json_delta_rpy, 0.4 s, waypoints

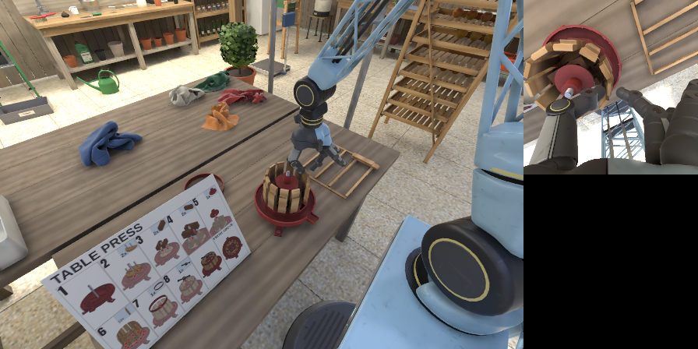R 486 -194 198, -5 -8 -100, -54 -84 9, 18, tips 0 -22 176, 30 125 157, 0 20 178, -30 115 165. Camera 219 372 744, 46 -55 -70, -76 -65 2

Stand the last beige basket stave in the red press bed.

{"arm": {"position": {"x": -1.5, "y": -34.6, "z": 24.3}, "rotation": {"roll": 0.3, "pitch": -0.1, "yaw": 2.2}, "grip": 0.24, "thumb": {"thumb_x": 0.0, "thumb_y": -9.2, "thumb_z": 0.0}, "index": {"index_x": 0.0, "index_y": -0.5, "index_z": 0.1}, "middle": {"middle_x": 0.0, "middle_y": 9.2, "middle_z": 0.0}, "ring": {"ring_x": 0.0, "ring_y": 6.4, "ring_z": -5.2}}}
